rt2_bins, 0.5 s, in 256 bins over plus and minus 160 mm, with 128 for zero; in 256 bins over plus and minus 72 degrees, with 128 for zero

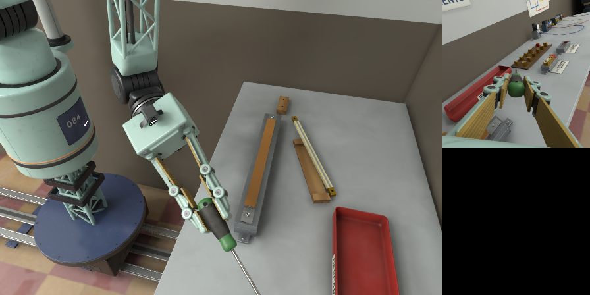R 710 -337 137, 70 -64 -32, -71 -55 -44, 32. Camera 815 -641 600, -20 70 -68, 96 27 -1

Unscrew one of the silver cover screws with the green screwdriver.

0 137 138 165 184 118 99 255
